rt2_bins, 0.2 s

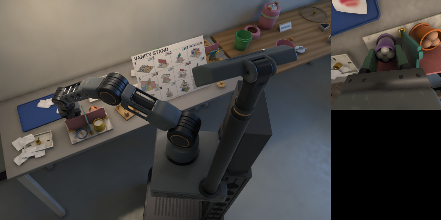R 617 -188 75, 1 -14 -99, -90 -43 5, 45. Base. Camera 105 562 1219, 3 -59 -81, -100 -8 1

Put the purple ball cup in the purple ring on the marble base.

0 128 128 124 128 127 127 150 128 128 128
